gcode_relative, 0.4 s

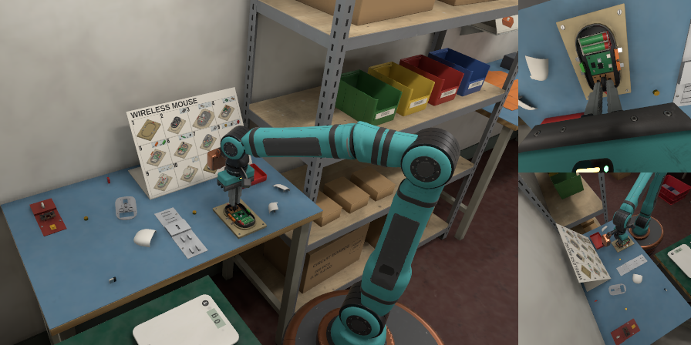R 558 8 857, 0 0 -100, 41 91 -1, 10. Camera -23 1036 1829, 36 -73 -58, -87 -49 8

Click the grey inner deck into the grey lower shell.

G91 G1 X64.9 Y37.1 Z8.5 A0.0 B0.0 C33.5 S49.6
